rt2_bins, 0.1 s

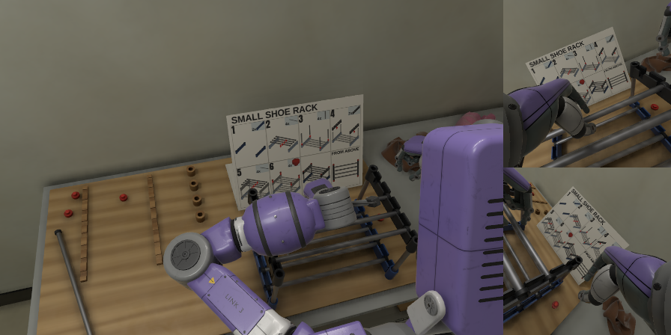R 483 -216 245, 0 0 -100, 91 42 0, 12, tips 15 28 124, 15 66 126, 7 44 74, -10 40 66. L 448 17 210, 0 -25 -97, -100 -1 0, 13, tips 15 -28 124, 15 -67 126, 6 -44 71, -10 -40 65. Base. Camera 18 352 982, 60 -19 -77, -26 -96 3

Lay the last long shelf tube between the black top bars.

0 128 128 128 128 128 128 225 128 128 128 128 128 128 128 128 128 128 128 128 128 128 130 128 128 128 221 128 128 128 128 128 128 128 128 128 128 128 128 128 128 128
